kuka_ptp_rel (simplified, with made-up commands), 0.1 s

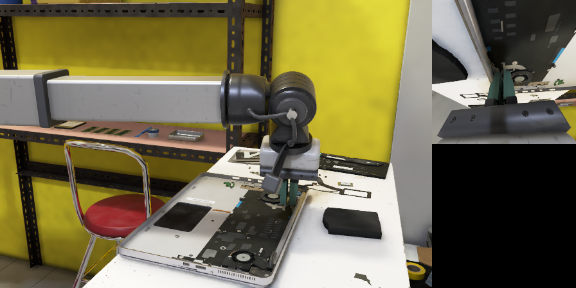R joints -61 91 255 265 16 -90 95, 418 955 28, -23 16 -96, -56 -83 0, 4. Camera 1028 590 324, -90 33 -28, 35 94 1

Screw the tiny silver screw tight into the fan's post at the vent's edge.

PTP_REL {A1 0.06, A2 -0.01, A3 -0.1, A4 -0.1, A5 0.23, A6 0.09, A7 0.50}
GRIP(9.4)
